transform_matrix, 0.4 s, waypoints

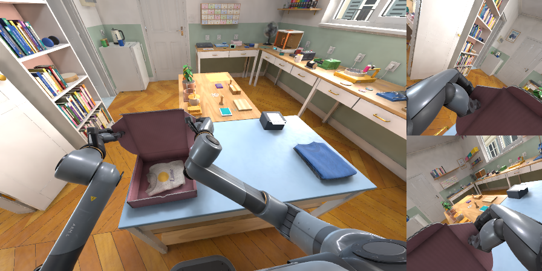R 587 -38 225, 73 53 -43, 58 -81 -1, 0, tips 16 37 123, 24 51 123, 6 52 125, -13 55 123. L 579 257 221, 77 -48 -43, -52 -85 1, 0, tips 16 -37 123, 24 -51 125, 6 -53 125, -13 -56 122. Base. Head -9 43. Camera 131 -13 580, 72 -11 -68, -15 -99 0
right matrix: 0.351 0.582 0.734 0.587 0.243 -0.813 0.529 -0.038 0.904 -0.007 -0.427 0.225; gripper: 0.000; thumb: 0.016 0.037 0.123; index: 0.024 0.051 0.123; middle: 0.006 0.052 0.125; ring: -0.013 0.055 0.123
left matrix: 0.372 -0.523 0.766 0.579 -0.213 -0.852 -0.478 0.257 0.903 0.015 -0.429 0.221; gripper: 0.000; thumb: 0.016 -0.037 0.123; index: 0.024 -0.051 0.125; middle: 0.006 -0.053 0.125; ring: -0.013 -0.056 0.122
base: 0.000 0.000 0.000
head: -0.150 0.750

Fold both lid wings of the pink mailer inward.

right matrix: 0.358 0.563 0.745 0.582 0.230 -0.826 0.514 -0.028 0.905 -0.013 -0.425 0.224; thumb: 0.019 0.053 0.117; index: 0.023 0.045 0.121; middle: 0.006 0.045 0.121; ring: -0.013 0.046 0.119
left matrix: 0.385 -0.504 0.773 0.576 -0.196 -0.863 -0.466 0.247 0.902 0.028 -0.432 0.217; thumb: 0.021 -0.055 0.117; index: 0.024 -0.045 0.123; middle: 0.006 -0.048 0.122; ring: -0.013 -0.049 0.118
head: -0.152 0.750
